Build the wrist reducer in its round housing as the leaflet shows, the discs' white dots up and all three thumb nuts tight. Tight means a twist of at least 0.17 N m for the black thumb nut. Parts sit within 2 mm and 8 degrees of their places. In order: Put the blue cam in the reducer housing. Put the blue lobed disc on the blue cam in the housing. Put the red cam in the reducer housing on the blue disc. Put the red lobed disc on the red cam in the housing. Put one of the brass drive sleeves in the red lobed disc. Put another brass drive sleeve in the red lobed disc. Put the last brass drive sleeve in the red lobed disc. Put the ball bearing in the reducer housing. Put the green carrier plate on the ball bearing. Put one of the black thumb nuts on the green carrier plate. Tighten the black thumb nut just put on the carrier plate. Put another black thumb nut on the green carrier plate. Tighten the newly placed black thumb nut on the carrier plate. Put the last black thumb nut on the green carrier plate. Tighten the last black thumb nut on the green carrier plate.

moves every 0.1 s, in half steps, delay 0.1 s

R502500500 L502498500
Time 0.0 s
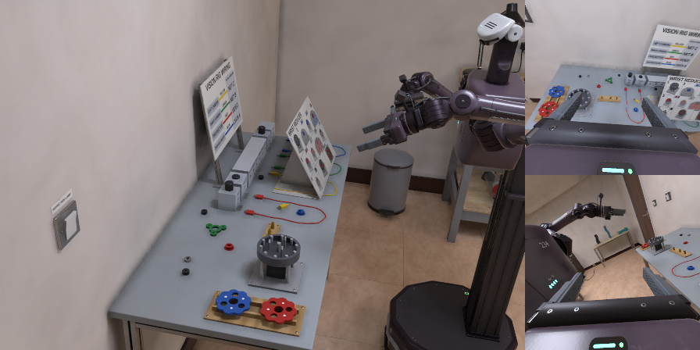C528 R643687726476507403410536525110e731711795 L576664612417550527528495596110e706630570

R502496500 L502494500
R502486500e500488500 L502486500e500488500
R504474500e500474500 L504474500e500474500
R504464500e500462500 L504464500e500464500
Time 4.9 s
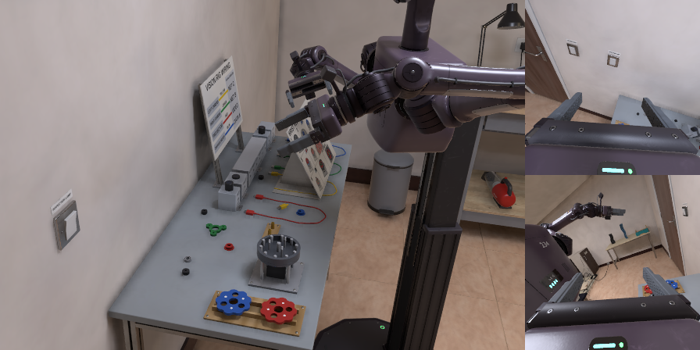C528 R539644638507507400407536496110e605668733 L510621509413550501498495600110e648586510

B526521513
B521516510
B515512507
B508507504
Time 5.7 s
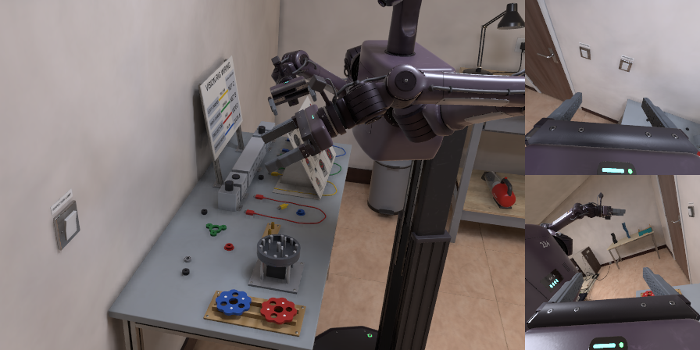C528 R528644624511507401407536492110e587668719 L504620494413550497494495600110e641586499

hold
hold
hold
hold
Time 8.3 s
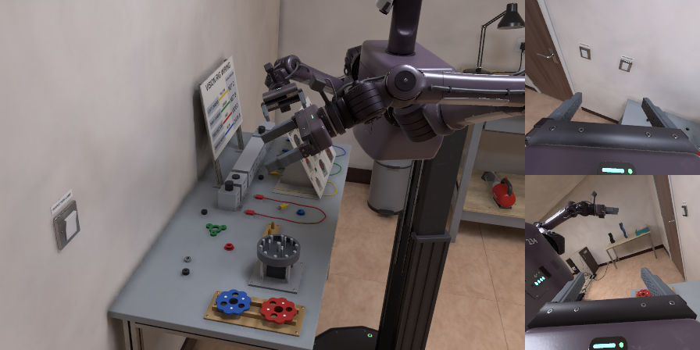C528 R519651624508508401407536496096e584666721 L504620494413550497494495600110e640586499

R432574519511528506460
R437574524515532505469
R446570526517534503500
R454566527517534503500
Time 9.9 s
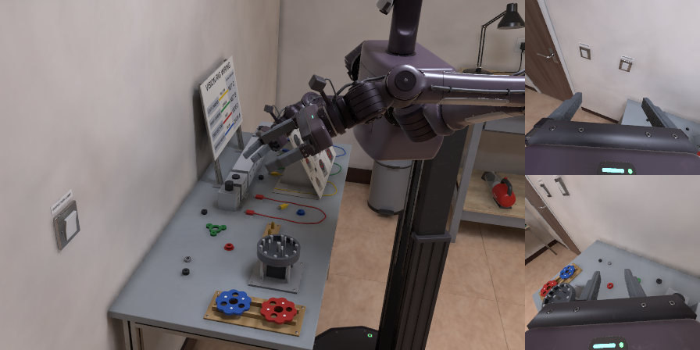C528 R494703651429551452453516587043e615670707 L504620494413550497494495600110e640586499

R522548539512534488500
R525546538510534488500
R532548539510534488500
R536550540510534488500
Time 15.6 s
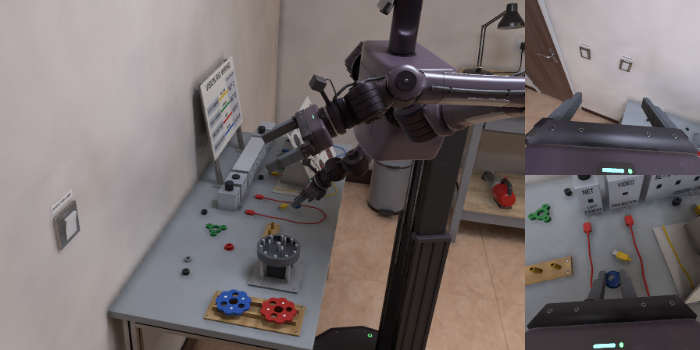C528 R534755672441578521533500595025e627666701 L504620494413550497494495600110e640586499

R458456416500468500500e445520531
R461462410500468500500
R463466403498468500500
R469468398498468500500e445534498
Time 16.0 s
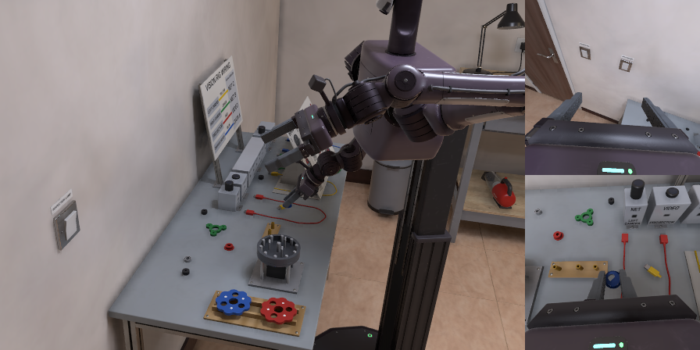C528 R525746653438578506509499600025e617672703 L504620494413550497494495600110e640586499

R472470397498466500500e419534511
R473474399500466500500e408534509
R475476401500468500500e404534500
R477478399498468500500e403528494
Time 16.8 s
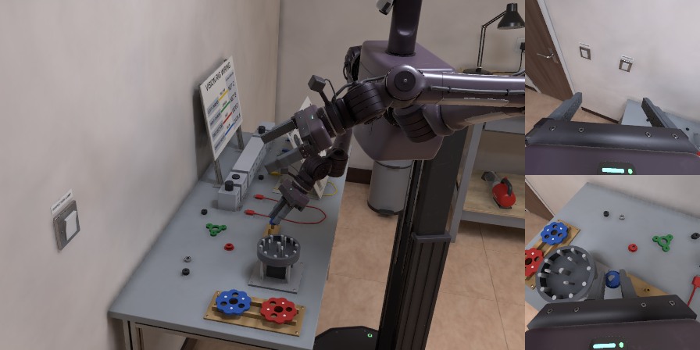C528 R514736609441578477462499593025e582684701 L504620494413550497494495600110e640586499

R506488413498470498500e436504475
R515490430498474498500e451502479
R521494451498482498500e464500484
R523500471498490500500
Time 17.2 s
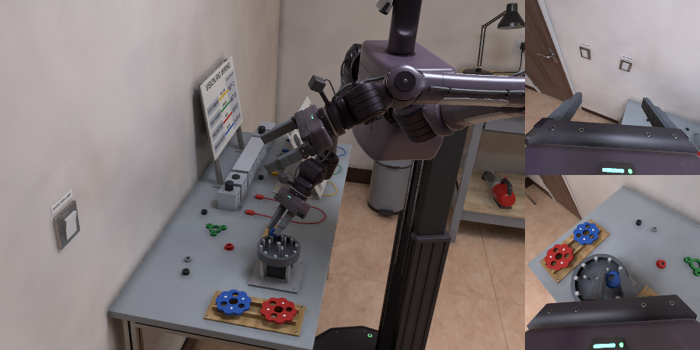C528 R515733590448578465443499582025e566685696 L503620493413550497494495600110e640586499

R516506487500496500500
R507510497
R502506502
hold
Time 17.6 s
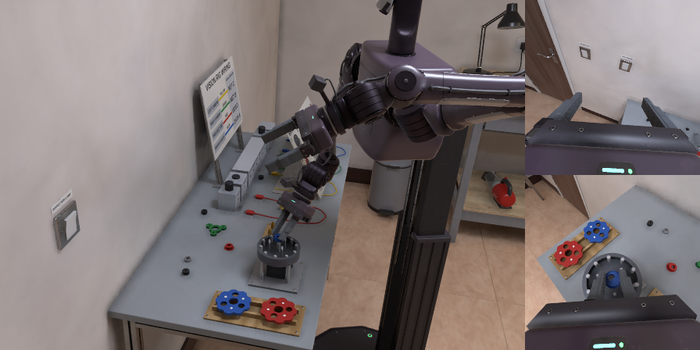C528 R517734586450578462440499580025e564685694 L504620493413550497494495600110e640586499

hold
hold
hold
hold
R503498504
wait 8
R504498501
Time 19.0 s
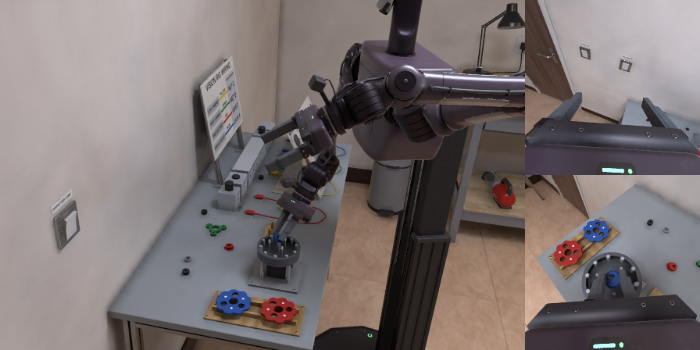C528 R517735586450578462440500580025e564685694 L504620493413550497494495600110e640586499

R504500499
R504502499500502500500
R502504500
R500508502
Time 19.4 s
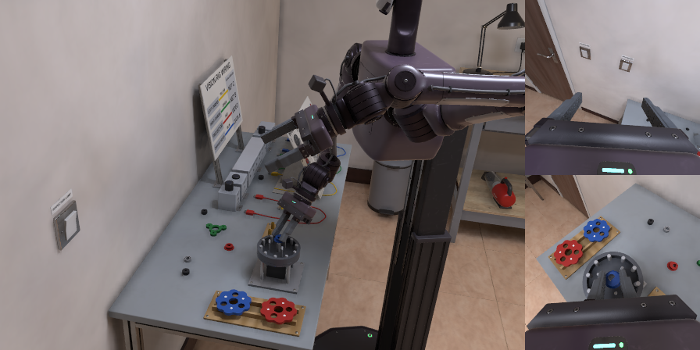C528 R518735586450578463440500580025e563685693 L504620493413550497494495600110e640586499

R500510502
R502508502
R502508502
R502510502
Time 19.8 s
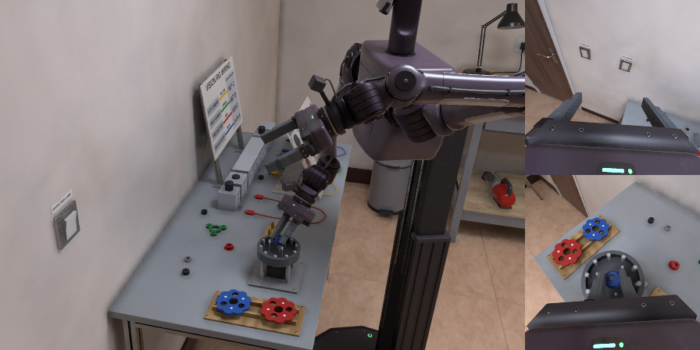C528 R518738586450578463440500580025e564685693 L504620493413550497494495600110e640586499

R502510502
R502508502
R502508502
R503510504
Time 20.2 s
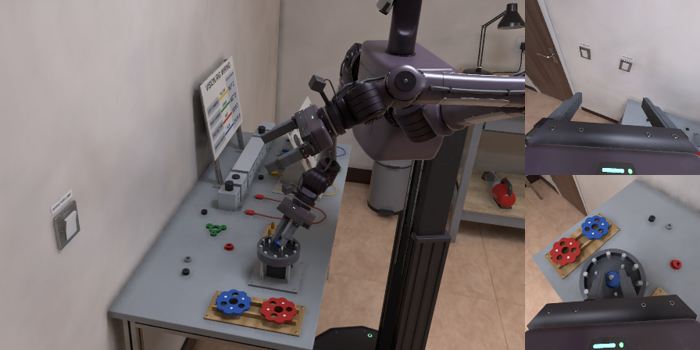C528 R518740586450578463440500580025e564686693 L504620493413550497494495600110e640586499

R503510504
R502510502
R502510502
R502510502
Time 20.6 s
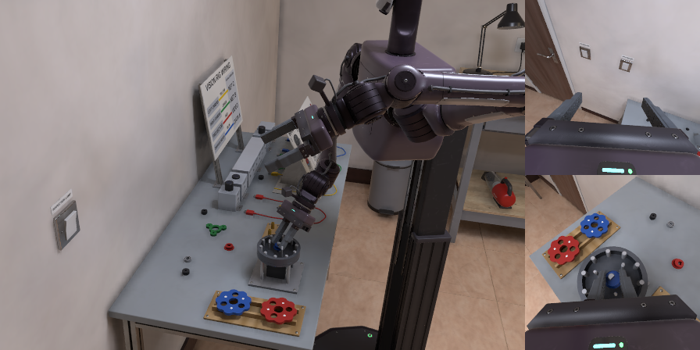C528 R518742586450578463440499580025e564686692 L504620493413550497494495600110e640586499

R503510504
R503510504
R502508502
R502506502
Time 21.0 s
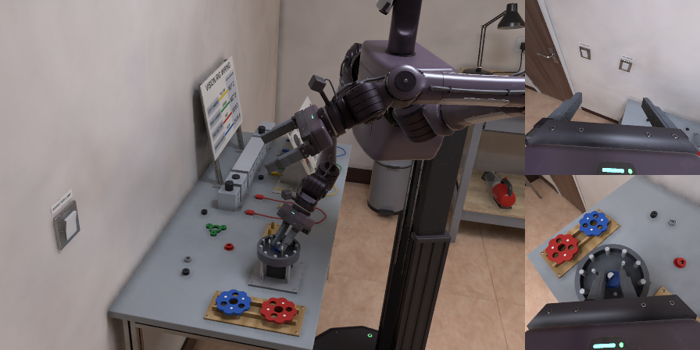C528 R518744586450578463440500580025e564686692 L504620493413550497494495600110e640586499

hold
hold
R503502504500500500510
R503502504500500500507
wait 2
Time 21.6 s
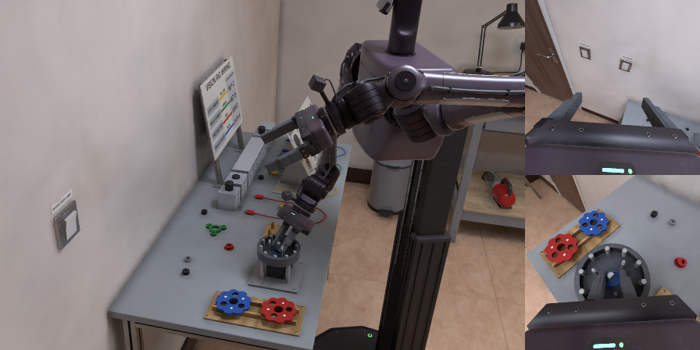C528 R518745586449578463440499580025e564686692 L504620493413550497494495600110e640586499

hold
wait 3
R500492502
R500482502
R500466500
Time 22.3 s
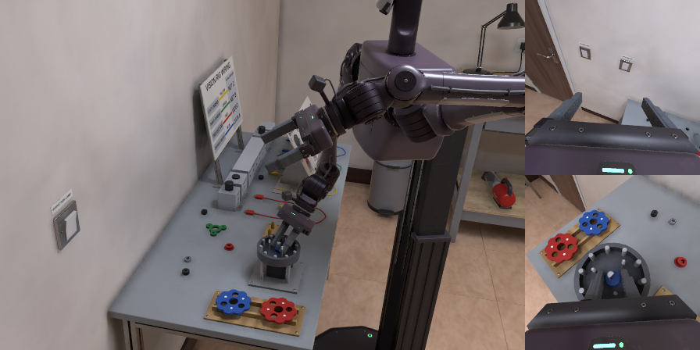C528 R518744586450578463440499580032e564686692 L504620493413550497494495600110e640586499

R500458502
R499456504500496500500
R493458507498492500512
R481470518498484500500e526492528
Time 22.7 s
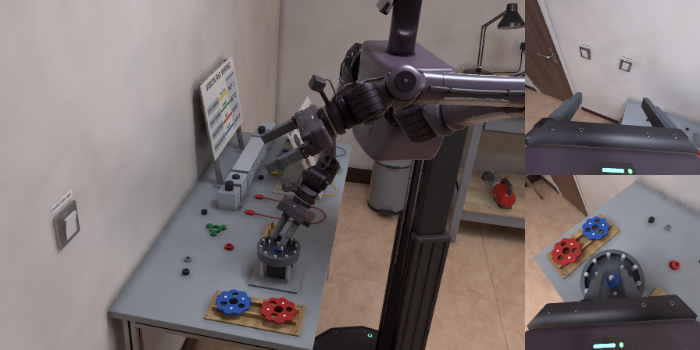C528 R517735586450578462438500579032e564684695 L504620493413550497494495600110e640586499

R467486533498474502500
R456498545498468502500
R447506553498464500500
R442514560498462500500
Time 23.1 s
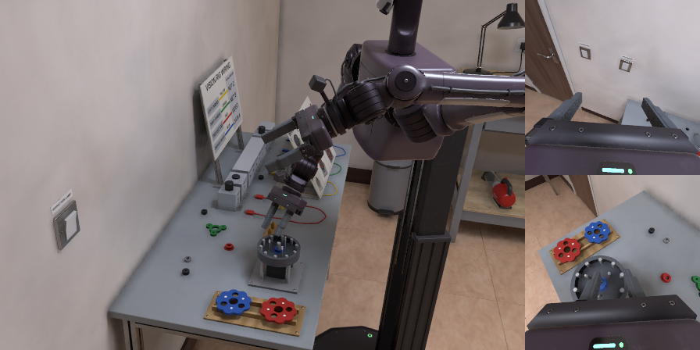C528 R511733592456577453426499568044e567682701 L504620493413550497494495600110e640586499

R440520562496462501500
R439528562496462501500
R439532562498462500500
R439538564498462500500
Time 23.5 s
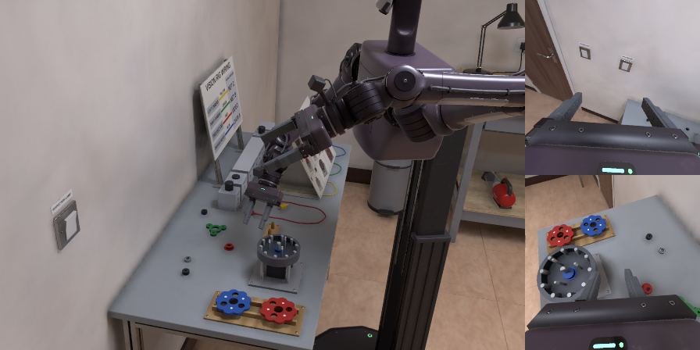C528 R497738605471576441410500544044e561674708 L503620494413550497494495600110e640586499

R442544562496464501500
R449552554496466501500
R458558545498470500500
R473556530498478500500e448496461
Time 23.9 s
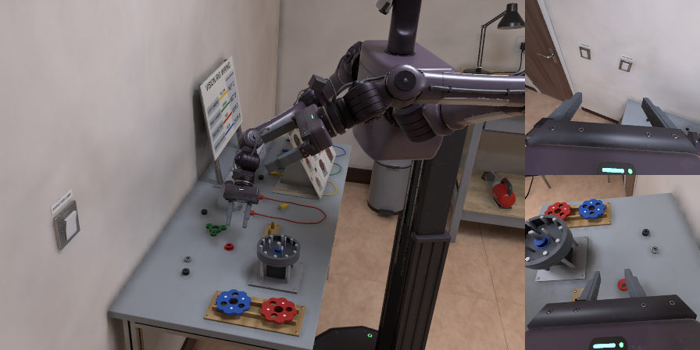C528 R484748618488574434402500518044e550671706 L504620494413550497494495600110e640586499

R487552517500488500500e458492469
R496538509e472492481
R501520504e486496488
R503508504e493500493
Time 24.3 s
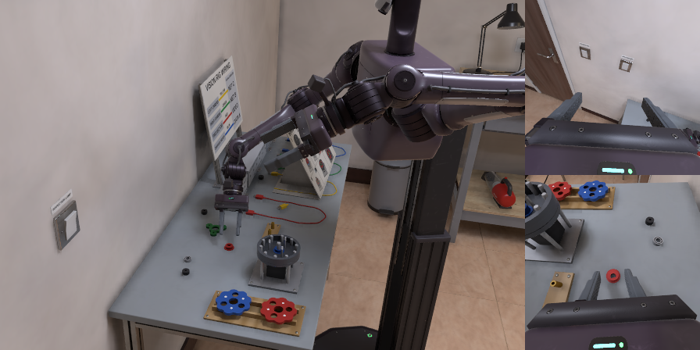C528 R480759622496573432400500506044e541670699 L503620494413550497494495600110e641586499

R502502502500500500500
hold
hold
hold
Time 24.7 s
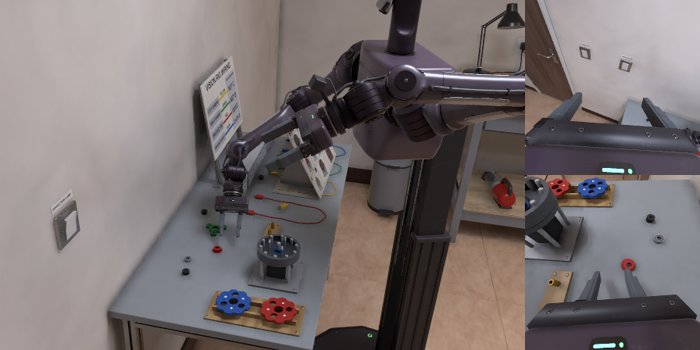C528 R480760623496574432400500506044e540669699 L504620494413550497494495600110e641586499

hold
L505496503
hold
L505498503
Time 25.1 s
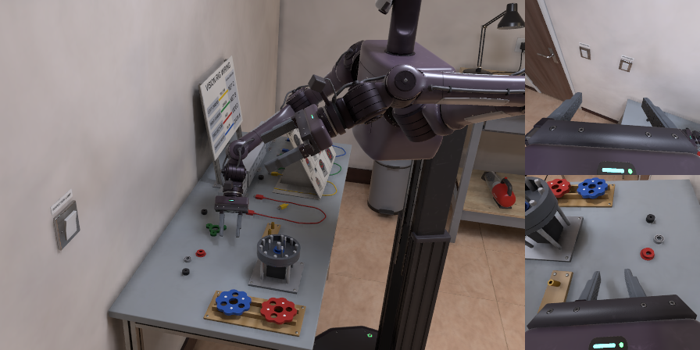C528 R480760622496574432400500506044e540669699 L504620494413550497494495600110e641586499

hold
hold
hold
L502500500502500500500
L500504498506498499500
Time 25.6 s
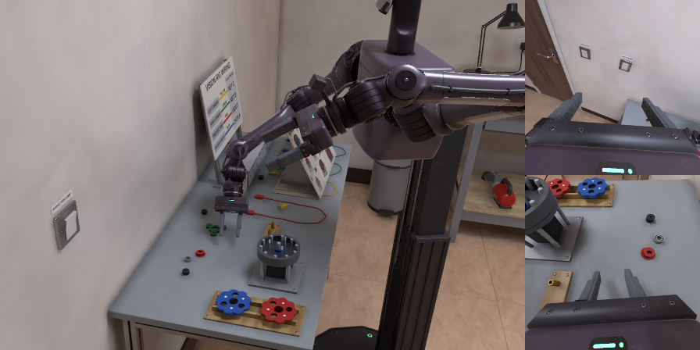C528 R480760623496574433400500506044e540669699 L504620494413550497494495600110e641586499

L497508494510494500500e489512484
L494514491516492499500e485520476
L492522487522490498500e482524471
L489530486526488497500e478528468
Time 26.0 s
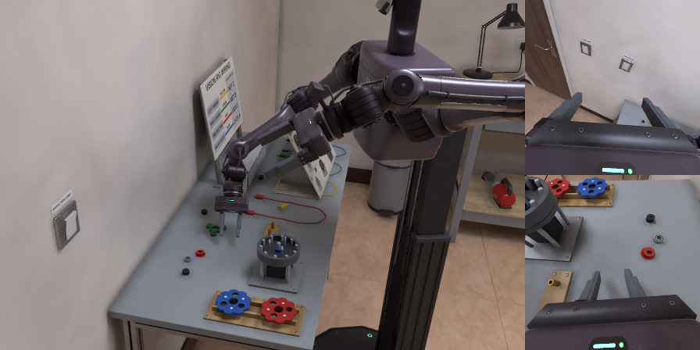C528 R480760623496574432400500507044e540670699 L502624491414551498488483598110e638590495

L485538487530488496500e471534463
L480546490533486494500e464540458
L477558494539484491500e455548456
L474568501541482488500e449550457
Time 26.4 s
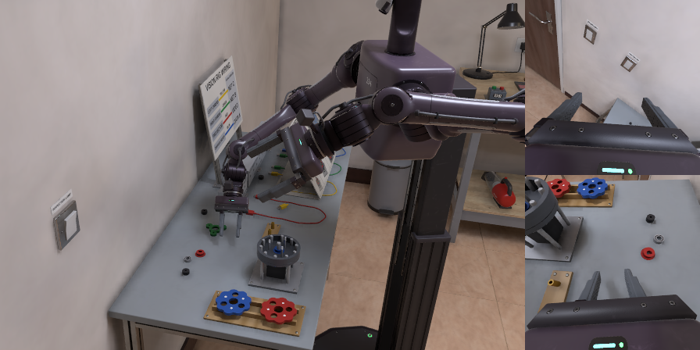C528 R480760622496574433400500506044e540669699 L498633489416554503478462590110e634596489

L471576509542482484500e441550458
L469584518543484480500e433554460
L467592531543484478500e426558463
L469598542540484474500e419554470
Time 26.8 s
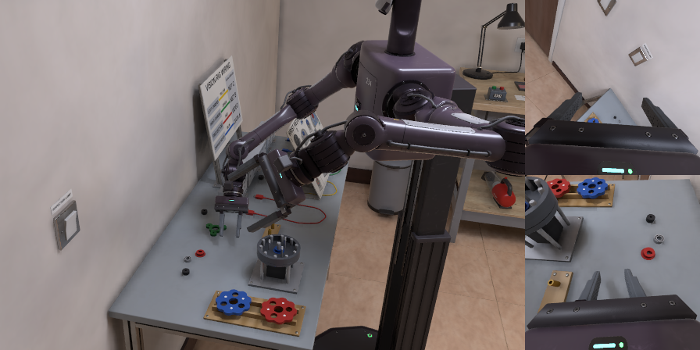C528 R480760622496574433400500507044e540670699 L491651491423563512461439569110e622607480

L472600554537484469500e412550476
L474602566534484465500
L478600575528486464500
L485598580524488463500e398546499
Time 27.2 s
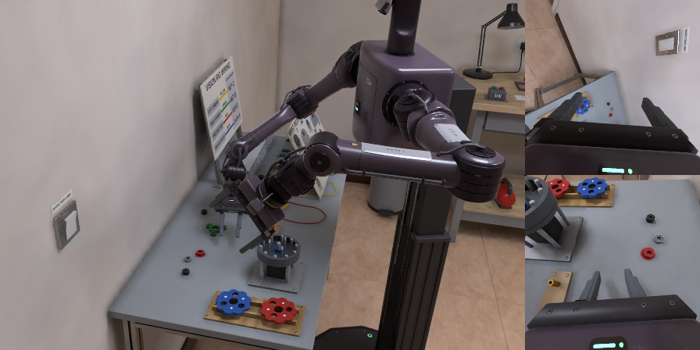C528 R480760622496574433400500507044e540670699 L483677506441577524435437543110e598621475

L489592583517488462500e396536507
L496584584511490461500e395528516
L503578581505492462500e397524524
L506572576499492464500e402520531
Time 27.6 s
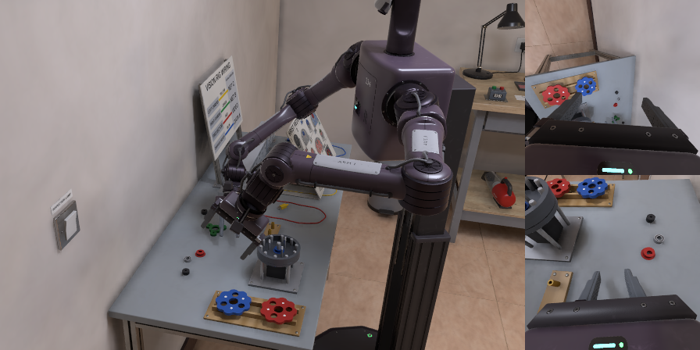C528 R480760622496574433400500507044e540670699 L482695522461587529418453532110e582626476

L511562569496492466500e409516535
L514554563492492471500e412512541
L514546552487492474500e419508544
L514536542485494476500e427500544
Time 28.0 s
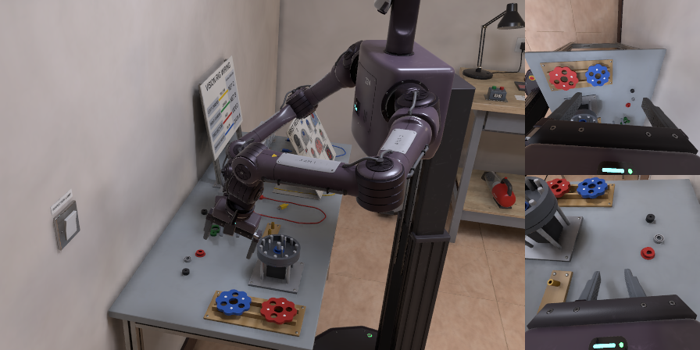C528 R480760623496574432400500507044e540669699 L483708536482596523407476528110e562630483

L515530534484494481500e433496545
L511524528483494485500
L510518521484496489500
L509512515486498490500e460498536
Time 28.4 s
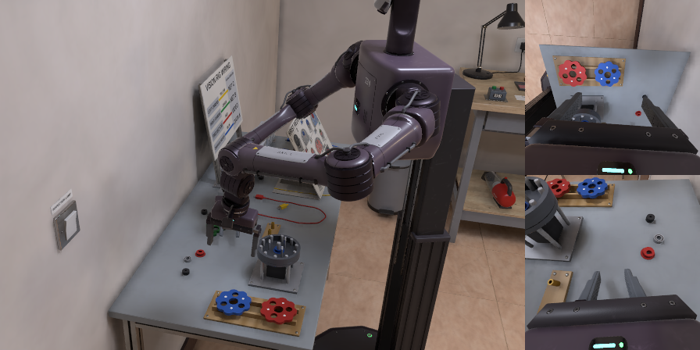C528 R480760623496574432400500507044e541669699 L486716544496600509404493526110e546630494

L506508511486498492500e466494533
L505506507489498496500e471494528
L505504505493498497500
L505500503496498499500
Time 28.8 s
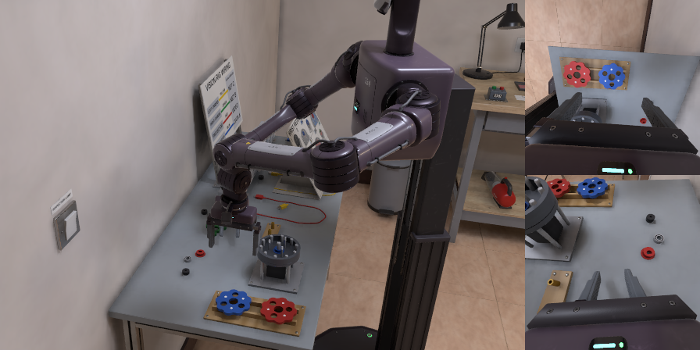C528 R480760623496574432400500506044e541670699 L486717545499600501403499524110e542629499

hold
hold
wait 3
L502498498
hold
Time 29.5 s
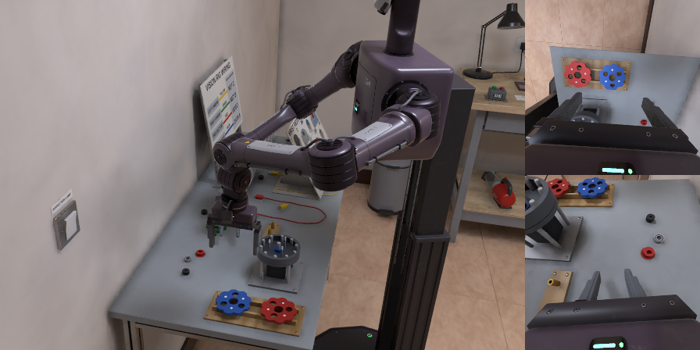C528 R480760623496574432400500506044e541670699 L487717546500600500403500524110e541629500

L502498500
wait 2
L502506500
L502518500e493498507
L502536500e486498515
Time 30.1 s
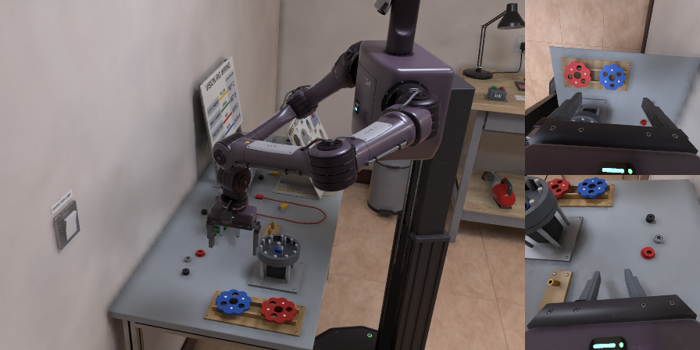C528 R480760623496574432400500506044e541670699 L486719545500600500403500524110e540629500

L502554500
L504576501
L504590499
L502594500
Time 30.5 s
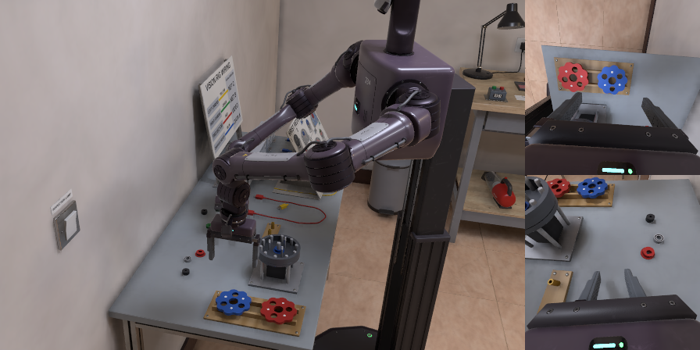C528 R480760623496574432400500507044e541669699 L486730545500600500403500524110e539632502

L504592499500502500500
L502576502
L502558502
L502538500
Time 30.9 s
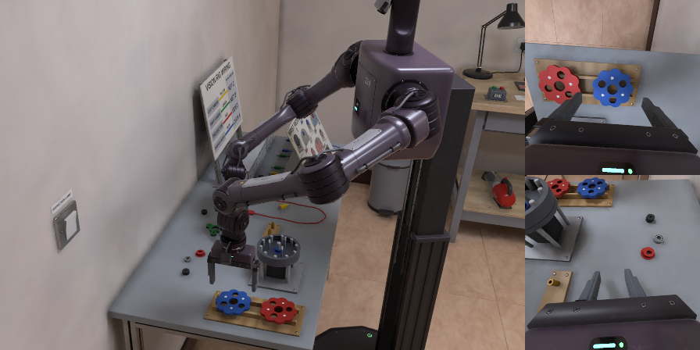C528 R480760623496574432400500506044e541669699 L486750545501600500403501525110e538642508

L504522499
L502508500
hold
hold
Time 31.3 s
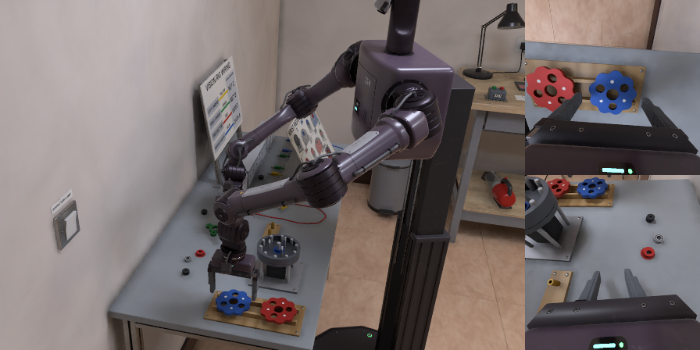C528 R480760623496574432400500506044e541669699 L487756545500600500403500525110e538645510

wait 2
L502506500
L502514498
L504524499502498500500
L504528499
